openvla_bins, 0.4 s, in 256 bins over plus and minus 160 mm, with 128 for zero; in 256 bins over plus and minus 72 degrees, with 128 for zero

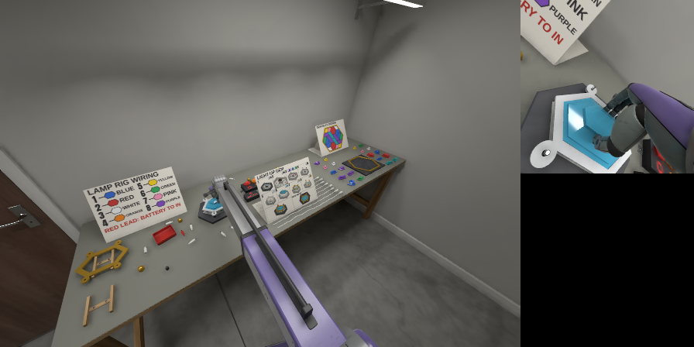R -277 159 1089, 5 80 60, -59 -46 66, 42, tips 14 15 122, 21 72 123, 3 72 123, -13 72 120, -28 67 107. Base. Camera 1703, 0 -82 -57

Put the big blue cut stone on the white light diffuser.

129 119 120 128 128 128 124 128 125 128 128 129 128 128 129 128 128 130 128 128 130 128 128 128 128
